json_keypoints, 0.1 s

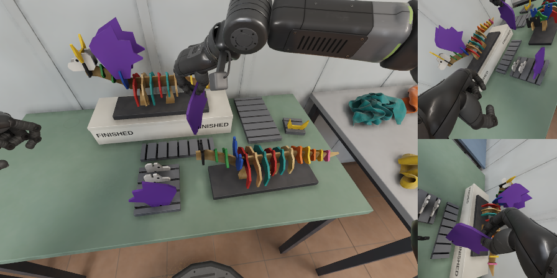R 499 -33 1112, 33 -10 -94, 42 91 5, 0, tips 15 40 124, 23 55 125, 6 55 125, -10 42 56, -22 42 51. L 355 329 1086, 0 0 -100, -82 57 0, 22, tips 17 -21 106, 17 -72 108, 6 -44 74, -10 -40 66, -21 -39 59. Base. Head -8 47. Camera 83 -9 1400, 65 -9 -75, -14 -99 1
{"right": {"points": [459.9, -21.4, 1224.7, 495.1, -42.5, 1111.5, 503.6, -23.9, 1112.5], "thumb": [15.1, 39.6, 124.2], "index": [23.3, 55.3, 125.2], "middle": [6.4, 54.8, 125.4], "ring": [-10.0, 42.2, 56.0], "little": [-21.9, 41.9, 50.8]}, "left": {"points": [355.4, 328.8, 1206.1, 338.3, 340.5, 1086.1, 372.7, 316.8, 1086.1], "thumb": [16.6, -21.1, 106.3], "index": [16.6, -72.1, 107.6], "middle": [6.2, -43.5, 74.1], "ring": [-9.6, -40.1, 65.7], "little": [-21.2, -39.1, 59.5]}, "base": [0.0, 0.0, 0.000], "head": [-0.138, 0.826]}

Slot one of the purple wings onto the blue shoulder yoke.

{"right": {"points": [455.3, -31.3, 1234.0, 486.4, -58.2, 1120.8, 497.7, -41.7, 1121.7], "thumb": [17.3, 62.7, 114.1], "index": [20.9, 43.9, 120.6], "middle": [5.4, 42.9, 119.5], "ring": [-10.5, 41.7, 56.7], "little": [-21.5, 42.0, 50.6]}, "left": {"points": [355.5, 328.8, 1205.9, 338.2, 340.5, 1085.9, 372.8, 316.6, 1085.9], "thumb": [16.5, -21.2, 106.2], "index": [16.7, -72.2, 107.6], "middle": [6.2, -43.6, 73.6], "ring": [-9.5, -39.7, 65.1], "little": [-21.4, -39.5, 58.7]}, "base": [0.1, -0.3, 0.000], "head": [-0.139, 0.827]}
